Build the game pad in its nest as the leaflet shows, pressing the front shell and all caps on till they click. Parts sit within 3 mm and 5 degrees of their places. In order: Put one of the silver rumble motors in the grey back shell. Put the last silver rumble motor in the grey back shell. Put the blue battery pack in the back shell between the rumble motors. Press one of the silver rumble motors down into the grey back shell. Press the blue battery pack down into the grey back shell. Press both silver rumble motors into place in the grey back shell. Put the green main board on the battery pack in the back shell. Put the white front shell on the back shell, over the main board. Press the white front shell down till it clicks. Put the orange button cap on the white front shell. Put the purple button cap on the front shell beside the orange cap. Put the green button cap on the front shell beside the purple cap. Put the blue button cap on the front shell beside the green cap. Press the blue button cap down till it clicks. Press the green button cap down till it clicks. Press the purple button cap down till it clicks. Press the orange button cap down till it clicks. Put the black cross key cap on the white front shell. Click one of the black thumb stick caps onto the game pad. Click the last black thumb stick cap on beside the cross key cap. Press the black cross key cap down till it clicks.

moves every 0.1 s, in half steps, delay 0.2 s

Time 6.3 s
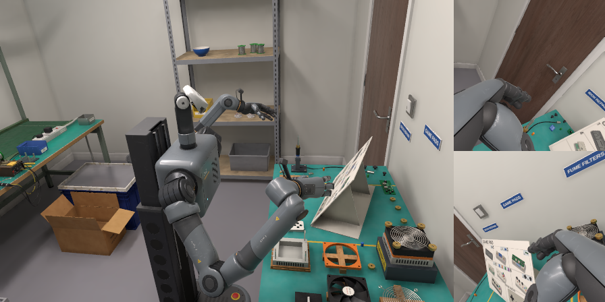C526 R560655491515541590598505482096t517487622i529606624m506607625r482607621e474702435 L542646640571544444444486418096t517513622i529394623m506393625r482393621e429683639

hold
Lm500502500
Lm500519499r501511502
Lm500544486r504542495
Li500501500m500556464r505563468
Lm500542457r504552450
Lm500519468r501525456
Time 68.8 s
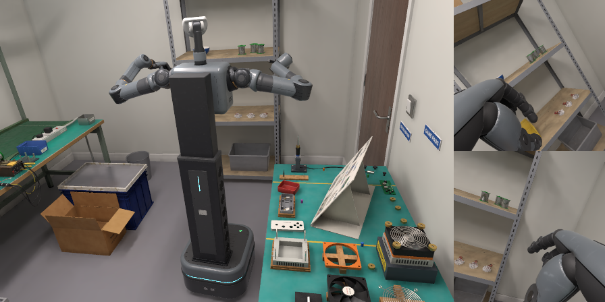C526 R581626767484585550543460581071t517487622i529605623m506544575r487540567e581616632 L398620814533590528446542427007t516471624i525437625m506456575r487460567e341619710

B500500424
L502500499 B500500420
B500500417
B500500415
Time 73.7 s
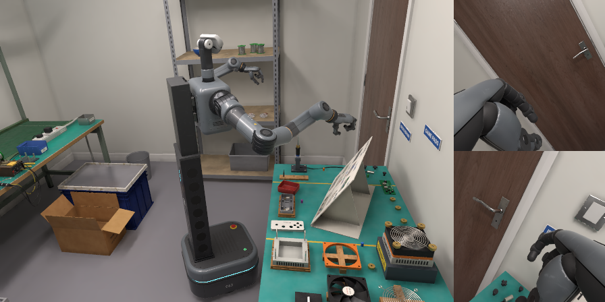C526 R640672621527594519596471505031t517513611i527579611m506544575r487540567e531644557 L547640798542590490409542502007t516471624i525437625m506456575r487460567e427639783

R574570502482516510500t500505497i500497499m500500499r500500499
R551582502480520513500t500495495i501508501m500500502r500500501
R517586498479522516500
R486586496478524519500m500500501e517520539
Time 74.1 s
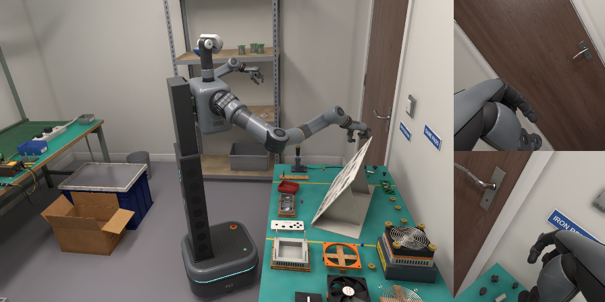C526 R655687620520598505598480497024t517518610i526575609m506544574r487540566e544650573 L547640798542590490409542502007t516471624i525437625m506456575r487460567e427639783

R469590494480524518500i500501500
R469594494482524517500
R484592495485520515500
R498580496491512512500
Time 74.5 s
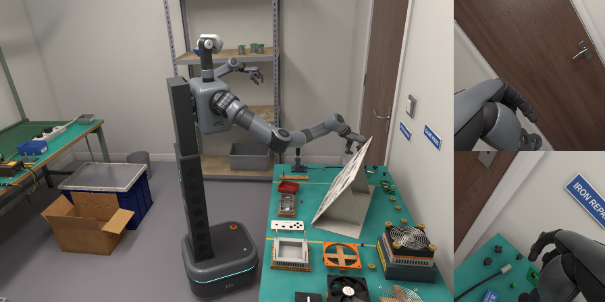C526 R649709618504599486598493480030t517514608i527578609m506544575r487540567e546655581 L547640798542590490409542502007t516471624i525437625m506456575r487460567e427639783

R508560498495508507500
R508538498
R504518500
R502504499500500500500
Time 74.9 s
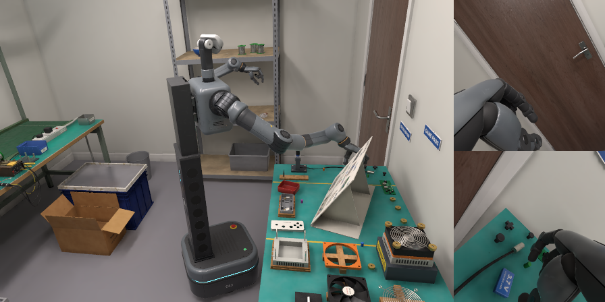C526 R651720618499599483597497475030t517514608i527578609m506544575r487540567e548659589 L547640798542590490409542502007t516471624i525437625m506456575r487460567e427639783

hold
hold
R494516510
R490530519500502500500
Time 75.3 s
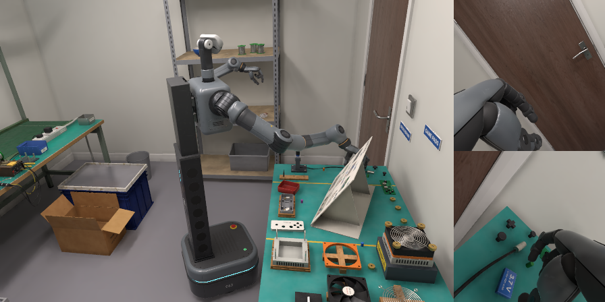C526 R651721618499599483597497475030t517514608i527578609m506544575r487540567e549659589 L547640798542590490409542502007t516471624i525437625m506456575r487460567e427639783

R490538519
R494534515
R497528506
R499520503
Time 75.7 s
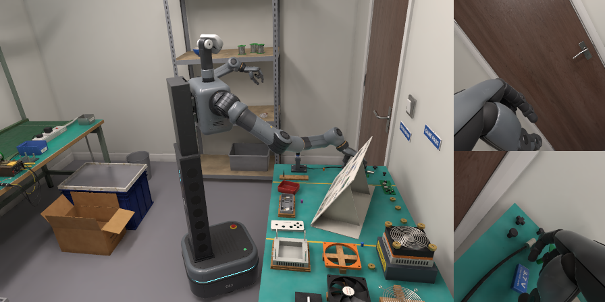C526 R649728622499598483597497474030t517514608i527578609m506544575r487540567e548662593 L547640798542590490409542502007t516471624i525437625m506456575r487460567e427639783

R500512500
hold
hold
hold
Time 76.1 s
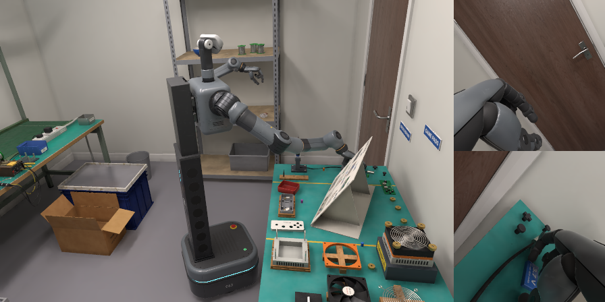C526 R649730622499598483597497474030t517514608i527578609m506544575r487540567e548663594 L547640798542590490409542502007t516471624i525437625m506456575r487460567e427639783

R499502498
R499506498
R500506500i500500501
hold
hold
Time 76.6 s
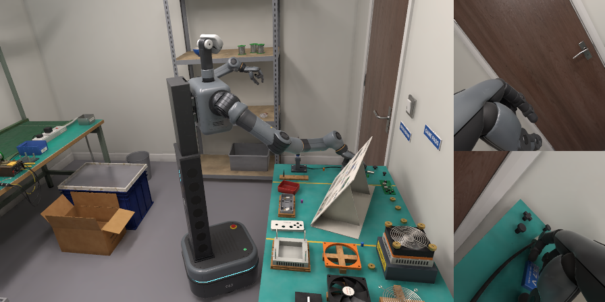C526 R649731621499599483597497474031t517514608i527579610m506544575r487540567e548663595 L547640798542590490409542502007t516471624i525437625m506456575r487460567e427639783

hold
R500504500i500500499
R500506500
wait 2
Rt501500501
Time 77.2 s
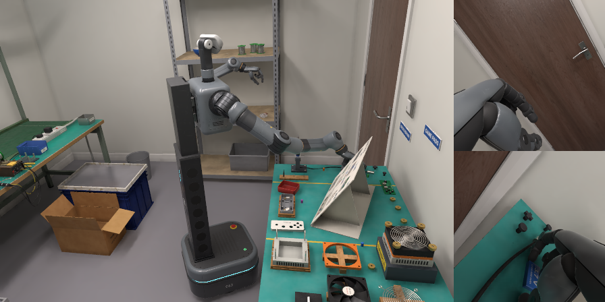C526 R649731622499599483597497474030t517514608i527578609m506544575r487540567e548663595 L547640798542590490409542502007t516471624i525437625m506456575r487460567e427639783

hold
R501506497
R506506490t501499501e504494498
R511506483
R509506484
R504506491
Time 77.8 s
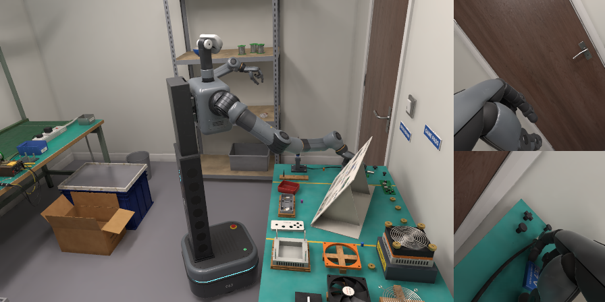C526 R650731621499599483597497475031t518514608i527578609m506544575r487540567e549662595 L547640798542590489409542502007t516471624i525437625m506456575r487460567e427639783

hold
hold
Rt499503500i500497500
Rt499505499i499495500
hold
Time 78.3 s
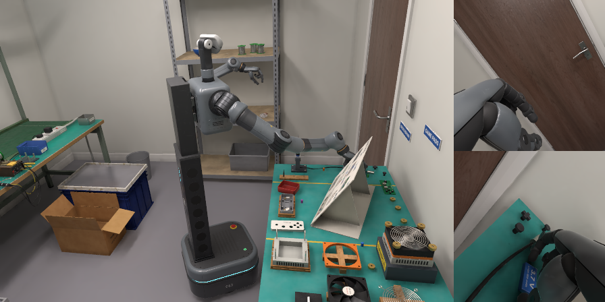C526 R650731620499599483597497475030t518514608i527578609m506544575r487540567e549662595 L547640798542590489409542502007t516471624i525437625m506456575r487460567e427639783

Rt500505500i500495500
Rt500504500i499495500
Ri499495500
Rt500499500i500499500
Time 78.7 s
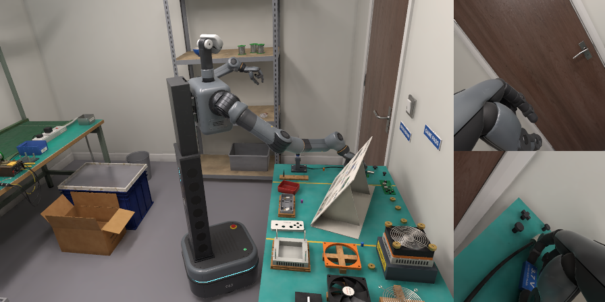C526 R650731620499599483597497474022t517519608i526572609m506544575r487540567e549662595 L547640798542590489409542502007t516471624i525437625m506456575r487460567e427639783

Rt500501499i500497498m500500498r500500498
R499500498t501503499i500496498m500500497r500500497
R499484498m500500497
R501464497t501505500i500495499m500500497r500500497
R500456500t500504499m500500497r500500497
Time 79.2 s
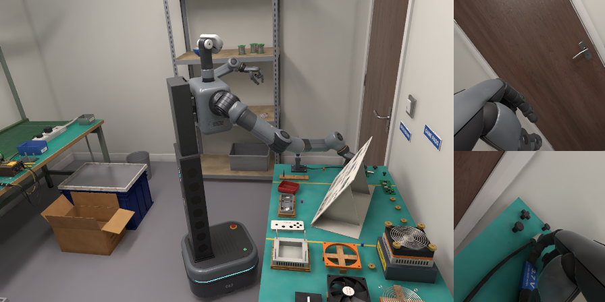C526 R650730619498598483597497474022t517519607i526571609m506544572r487540564e549662594 L547640798542590489409542502007t516471624i525437625m506456575r487460567e427639783

R498464501m500500497r500500497
R500480500t500503499i500497499m500500497r500500497
Rt500501499m500500497r500501498
R500498500
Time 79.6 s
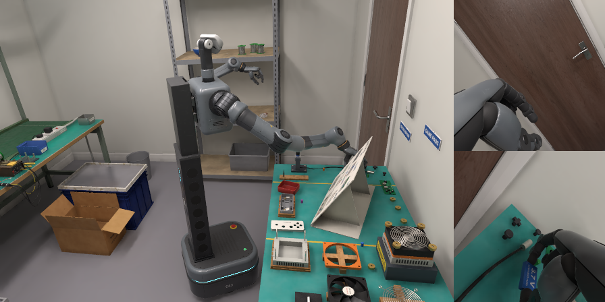C526 R650723619499598483597497474021t517520607i526572609m506544568r487540560e549660591 L547640798542590490409542502007t516471624i525437625m506456575r487460567e427639783

Rm500499500r500501500
Rm500500501r500500501
R498498501
R496480502500496500500
R493458504500492500500
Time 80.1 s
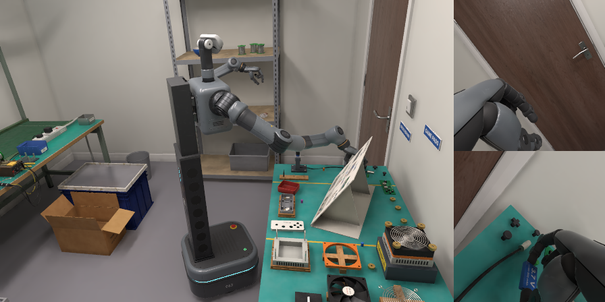C526 R650723619499599483597497474021t517520607i526572609m506544568r487541560e549660591 L547640798542590490409542502007t516471624i525437625m506456575r487460567e427639783

R486436512500486500500
R480420522500478500500e497472458
R474418532498470501500
R471426543498466501500
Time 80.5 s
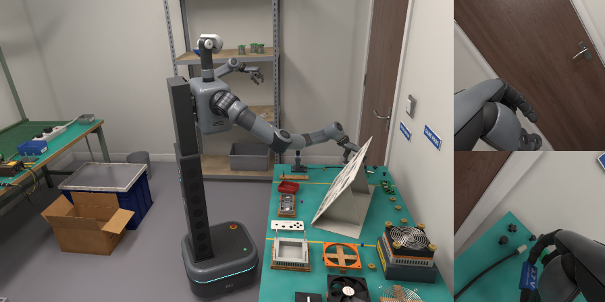C526 R648710622501599483599497485021t517520607i526572609m506544568r487541560e548656584 L547640798542590489409542502007t516471624i525437625m506456575r487460567e427639783

R470442553500464500500t501502500i500496499
R472456557500464500500i500495499m500500499r500501499
R474474560501464502500t501503500m500500498r500501498
R475484562501464502500t500502500i500496499
